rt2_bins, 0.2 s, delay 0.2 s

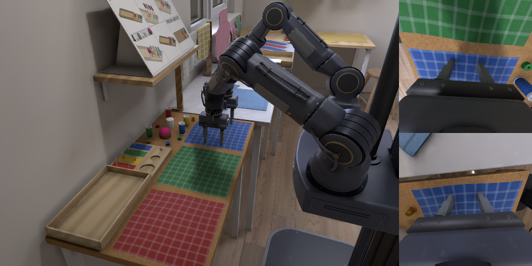R 518 -267 773, 0 0 -100, -100 -7 0, 56. L 504 -74 773, 0 0 -100, 100 7 0, 56. Base. Camera 168 907 1405, 33 -80 -50, -93 -37 -1

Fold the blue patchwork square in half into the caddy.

0 128 128 128 128 128 128 141 128 128 128 128 128 128 147 128 128 128
